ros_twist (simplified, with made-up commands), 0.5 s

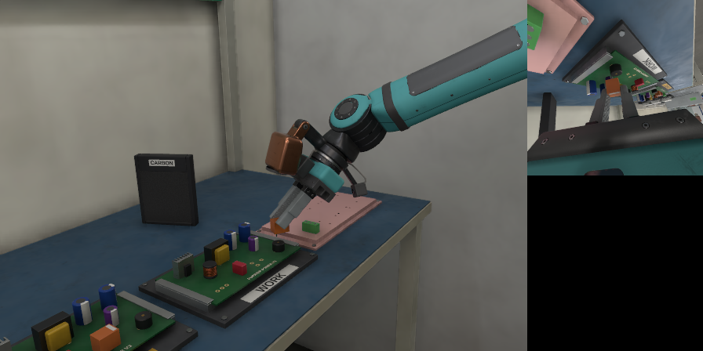R 690 64 80, 52 48 -70, -68 74 0, 20. Camera 420 795 391, 36 -89 -28, -93 -37 -4

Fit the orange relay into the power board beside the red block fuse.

twist: {linear: {x: 0.028, y: 0.097, z: -0.019}, angular: {x: 0.00, y: 0.01, z: 0.81}}
gripper: {position: 0.014}
